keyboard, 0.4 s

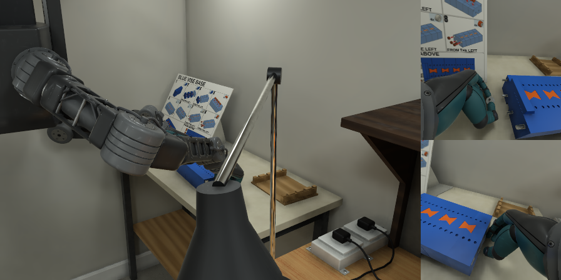R 44 567 1109, -18 93 33, 88 0 48, 20, tips 15 29 125, 23 64 125, 6 64 125, -10 40 66. L -94 574 1366, 30 77 -57, -79 -14 -60, 5, tips 18 -33 106, 18 -61 107, 6 -43 68, -10 -41 61. Base. Camera 595, 0 34 94, 100 0 0

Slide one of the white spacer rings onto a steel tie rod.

R> x1 index 1 0 0 L> d18 f4 s12 k4 e1 l2 x2
